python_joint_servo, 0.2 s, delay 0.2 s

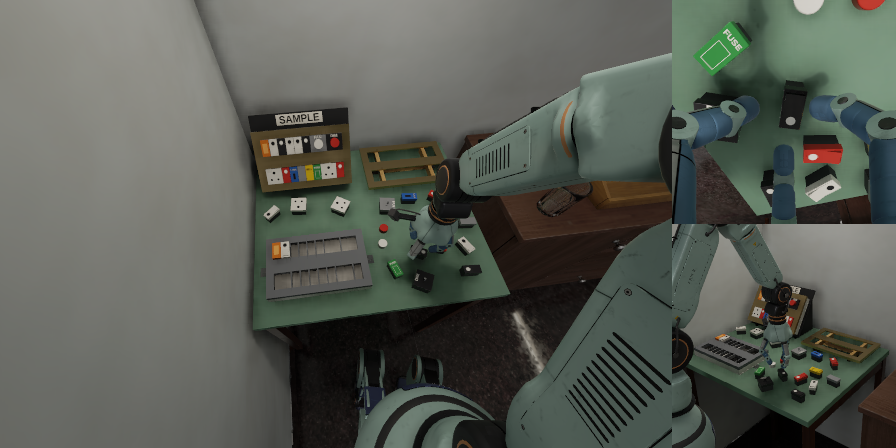R joints -7 14 127 -1 30 41, 346 48 72, -1 2 -100, 83 -56 -2, 44, tips 0 -30 147, 26 15 146, -26 15 147. Torso joints 215. Base. Camera 41 218 666, 49 7 -87, 13 -99 0
arm.servo_j([-0.119, 0.238, 2.216, -0.011, 0.520, 0.721])
arm.gripper.move(0.044)
arm.move_thumb(0.000, -0.030, 0.147)
arm.move_index(0.026, 0.015, 0.146)
arm.move_middle(-0.026, 0.015, 0.147)
torso.move(0.215)
base.move(0.000, 0.000, 0.000)

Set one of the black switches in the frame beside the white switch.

arm.servo_j([-0.083, 0.278, 2.219, -0.037, 0.477, 0.836])
arm.gripper.move(0.043)
arm.move_thumb(0.000, -0.029, 0.146)
arm.move_middle(-0.027, 0.015, 0.147)
